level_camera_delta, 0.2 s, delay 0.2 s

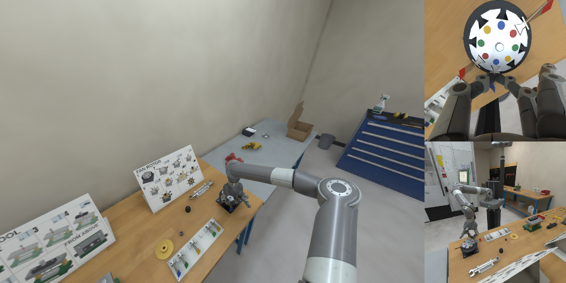R 118 789 542, 2 100 1, 100 -2 8, 0, tips 0 -11 175, 30 103 173, 0 9 177, -30 100 175. Base. Camera 879, 0 54 84, 100 0 0

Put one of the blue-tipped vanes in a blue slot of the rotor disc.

R500500500500500500505t500495500i500501500m500505501r500500500 B500500500
